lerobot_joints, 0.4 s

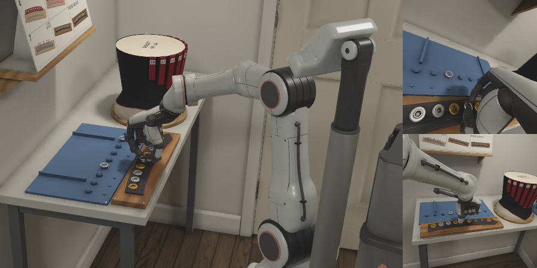R joints 28 4 111 7 33 -32, 604 -238 24, 0 0 -100, 96 -27 0, 6, tips 25 46 155, 26 84 157, 9 64 89, -14 61 79, -31 60 72. Torso joints 279. Base. Camera -259 1199 955, 38 -81 -45, -89 -45 6
{"j1.pos": 27.9, "j2.pos": 3.9, "j3.pos": 111.4, "j4.pos": 6.7, "j5.pos": 33.1, "j6.pos": -31.6, "grip.pos": 5, "thumb_x.pos": 24.6, "thumb_y.pos": 46.4, "thumb_z.pos": 154.7, "index_x.pos": 25.7, "index_y.pos": 84.1, "index_z.pos": 156.9, "middle_x.pos": 9.3, "middle_y.pos": 63.6, "middle_z.pos": 89.4, "ring_x.pos": -13.9, "ring_y.pos": 60.6, "ring_z.pos": 79.5, "little_x.pos": -31.3, "little_y.pos": 59.5, "little_z.pos": 72.1, "t1.pos": 279.1, "forward.pos": 0.0, "left.pos": 0.0, "turn_left.pos": 0.0}

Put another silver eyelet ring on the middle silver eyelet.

{"j1.pos": 28.1, "j2.pos": 4.7, "j3.pos": 111.7, "j4.pos": 7.6, "j5.pos": 31.8, "j6.pos": -32.1, "grip.pos": 0, "thumb_x.pos": 24.7, "thumb_y.pos": 52.3, "thumb_z.pos": 152.5, "index_x.pos": 26.7, "index_y.pos": 78.3, "index_z.pos": 154.3, "middle_x.pos": 9.4, "middle_y.pos": 63.7, "middle_z.pos": 89.3, "ring_x.pos": -14.1, "ring_y.pos": 60.9, "ring_z.pos": 79.4, "little_x.pos": -30.3, "little_y.pos": 58.9, "little_z.pos": 72.3, "t1.pos": 279.2, "forward.pos": 0.0, "left.pos": -0.1, "turn_left.pos": 0.0}
